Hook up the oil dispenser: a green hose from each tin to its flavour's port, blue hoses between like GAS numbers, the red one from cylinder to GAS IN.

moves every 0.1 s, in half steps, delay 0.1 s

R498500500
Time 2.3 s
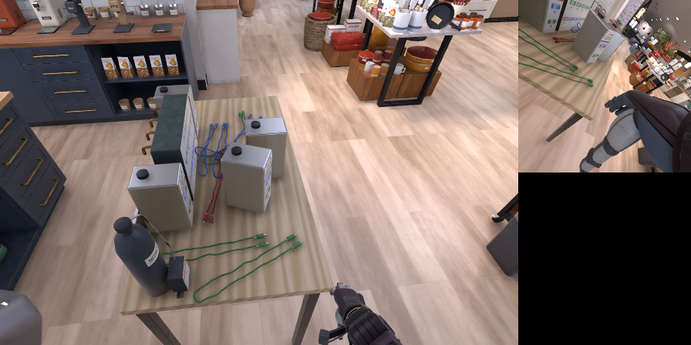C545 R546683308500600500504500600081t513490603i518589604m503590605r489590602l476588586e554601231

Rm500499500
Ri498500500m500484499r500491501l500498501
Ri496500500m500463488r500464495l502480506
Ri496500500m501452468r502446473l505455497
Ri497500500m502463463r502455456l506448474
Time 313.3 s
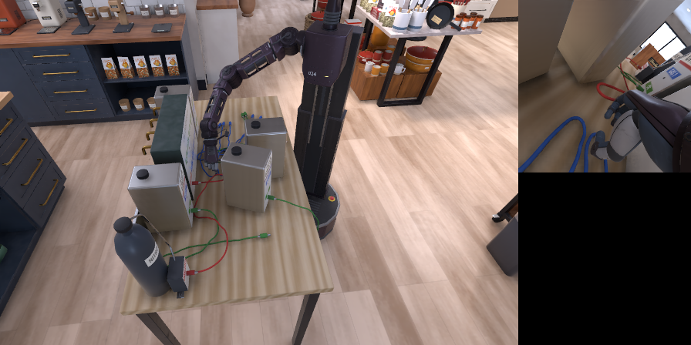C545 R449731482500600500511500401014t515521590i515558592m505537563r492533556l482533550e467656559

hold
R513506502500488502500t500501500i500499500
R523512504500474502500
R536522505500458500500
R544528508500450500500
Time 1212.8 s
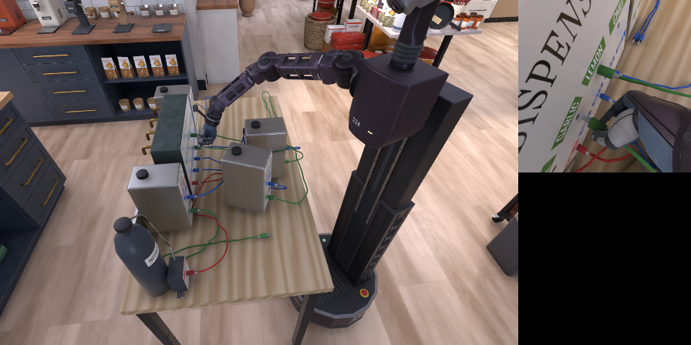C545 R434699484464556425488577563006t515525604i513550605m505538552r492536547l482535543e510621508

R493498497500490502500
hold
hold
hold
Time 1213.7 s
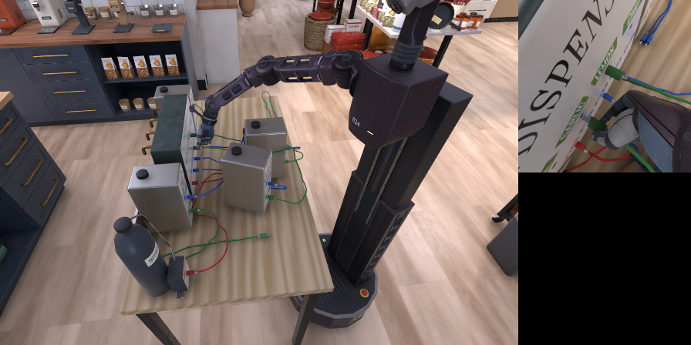C545 R433699484471557423485577562006t515525604i513550605m505538552r492536547l482535543e509623505

hold
hold
hold
hold
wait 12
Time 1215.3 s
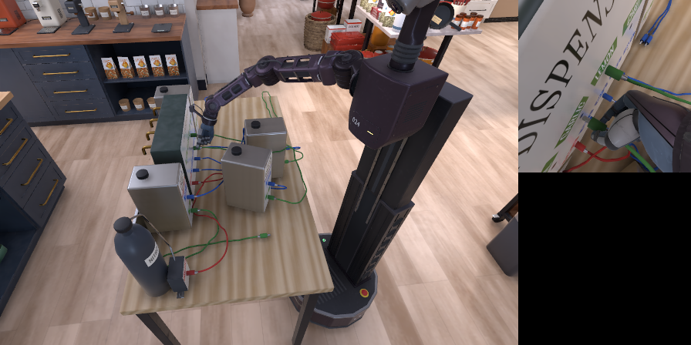C545 R433699484471557423485577562006t515525604i513550605m505538552r492536547l482535543e509623505

R500496498
R496496499
R493498497
R493500497
R493498497
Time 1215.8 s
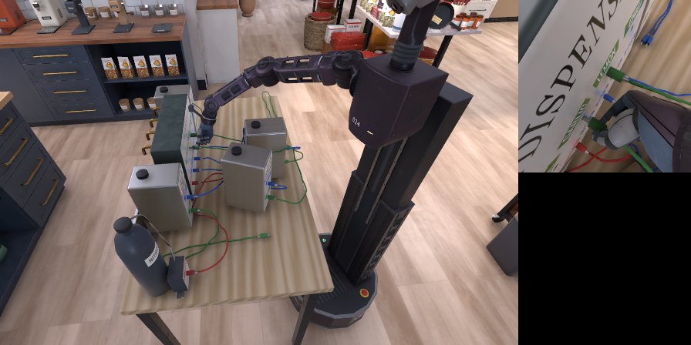C545 R432699484471557423485577562006t515525604i513550605m505538552r492536547l482535543e508624504

R491498498
R491498496t501516495i503486495
R489498496t502519493i503483493
Rt504522492i504481492
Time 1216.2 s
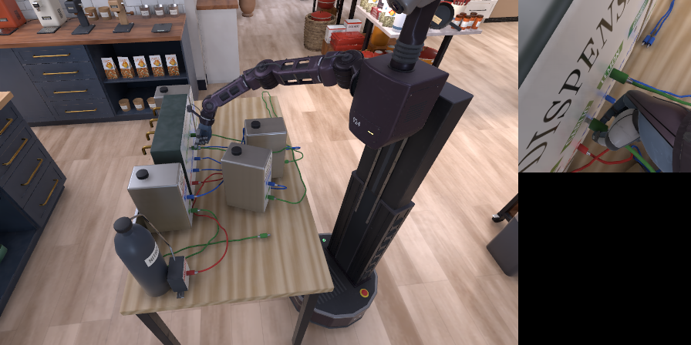C545 R430699484471557423485577562006t513525604i513550605m505538552r492536547l482535543e507625501

Rt505524490i504478489
R497496496t506527489i505475488
Rt506529487i506473486
hold
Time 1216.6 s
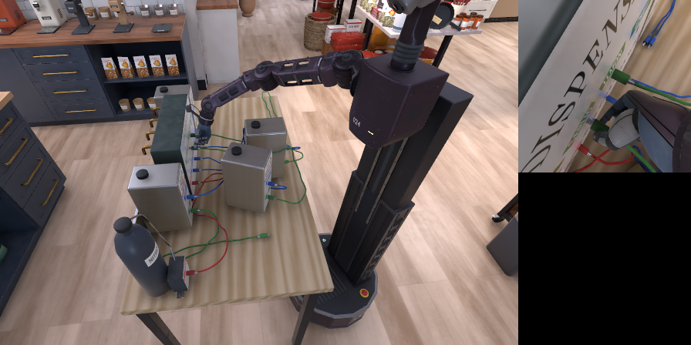C545 R429699484472557423485577562006t512526604i513550605m505538552r492536547l482535543e507626500

R499496496
R502492498
R500490500
R494492499
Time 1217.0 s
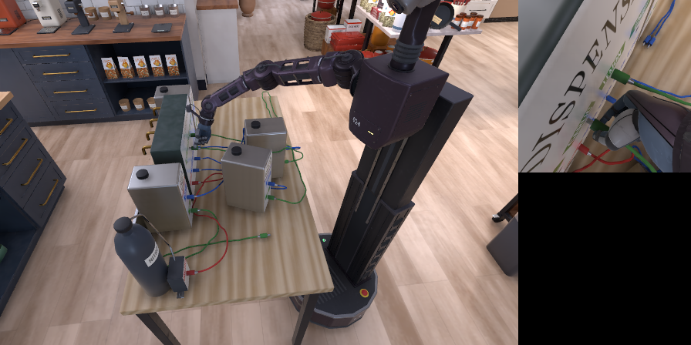C545 R430699484471557423485577562005t513526604i513550605m505538552r492536547l482535543e507625501

R489494498
R487494494
hold
hold
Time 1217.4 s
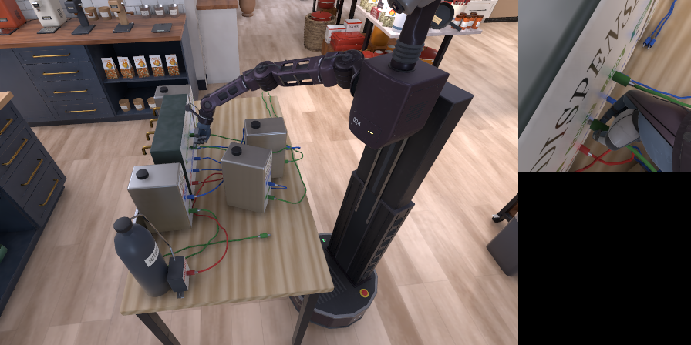C545 R429698484472557423485577562005t513527604i513551605m505538552r492536547l482535543e506626499

Rt507528487
hold
hold
R499496496t503515495i503485494
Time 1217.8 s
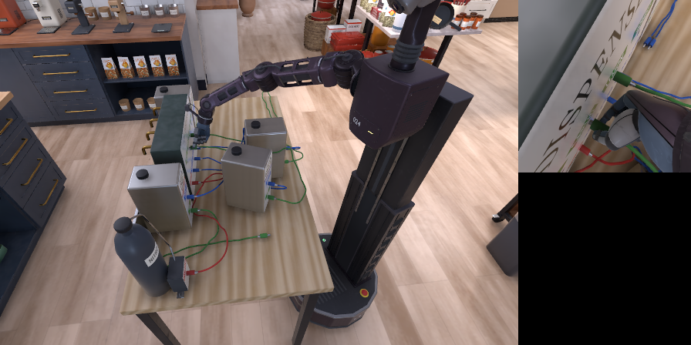C545 R428698484472557423485577562005t514526604i513551605m505538552r492536547l482535543e506626499

R504496499t499500500i500499500
Rt499498500i500502500
Rt499496500i500504500
Rt500494500i500507500m500500502r500500501l500500501
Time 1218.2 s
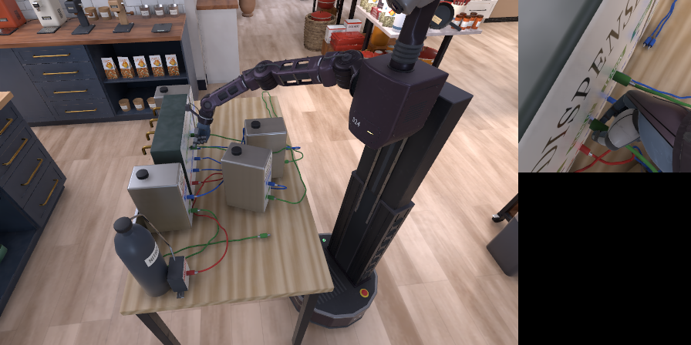C545 R429698484471557423485577562008t514524605i513552605m505538552r492536547l482535543e507625500

Rt500494500i500507500m500497504r500500503l501498502
Rt499497500i499504500m500499507r500499504l500499503
R504498497m500499506r500497504l501498504
Rm500500505r500498505l500499505
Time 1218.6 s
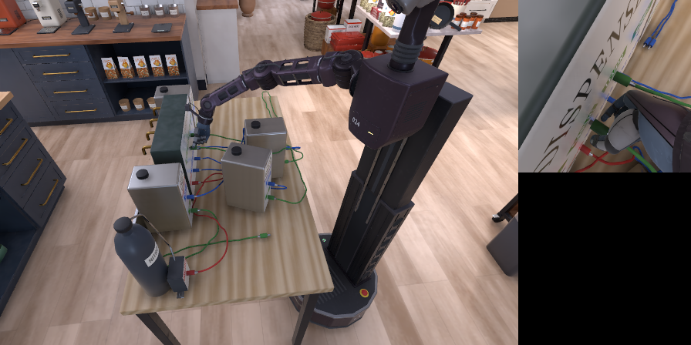C545 R429698484471557423485577562016t513519604i513559605m505536556r492536549l482534545e507625500

Rm500500502
Rm500500502
R510498498500506502500r500500502l500500501e500488512
R520500496498514502500
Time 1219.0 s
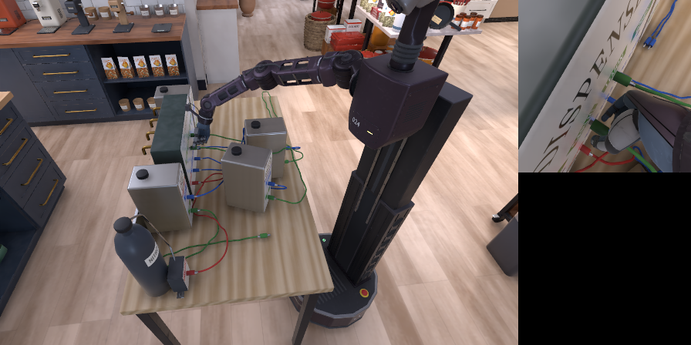C545 R429698484471557423485577562016t512519604i512559605m506536561r492534554l482533549e507625500

R530502496499520504500m500501501
R534504496499522504500
R528502497498518502500
R516500497
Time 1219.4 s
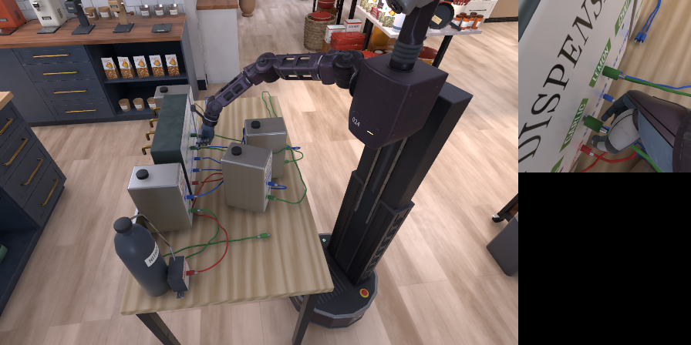C545 R432699484461556427491577563016t512519604i512559605m506536562r492534555l482533550e509620507

R507498497500502500500
hold
R502498498
hold
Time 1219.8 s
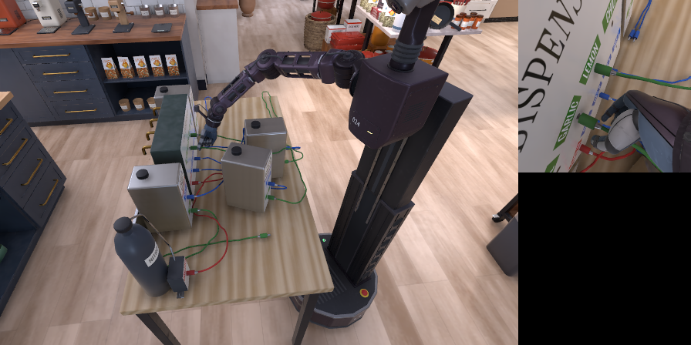C545 R434699483458555428493577563016t512519604i512559605m506537562r492534555l482533550e510618509

hold
Rt500505500i500495500
hold
hold
